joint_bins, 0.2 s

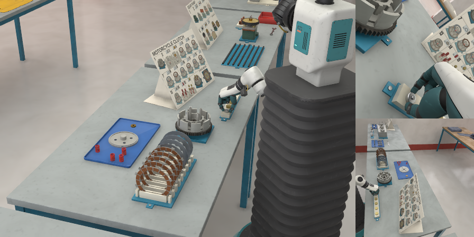R joints -48 12 126 -32 -62 60, 163 -354 36, -8 -16 -98, 75 -66 4, 9, tips 15 28 125, 16 60 124, 7 45 63, -10 42 56, -22 41 51. Torso joints 448. Base. Camera 1212 1390 1054, -37 -80 -47, -91 41 1

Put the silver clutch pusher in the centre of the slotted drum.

124 132 138 132 122 125 0 128 125 129 128 131 129 128 128 128 128 128 128 128 128 128 128 128 128 128
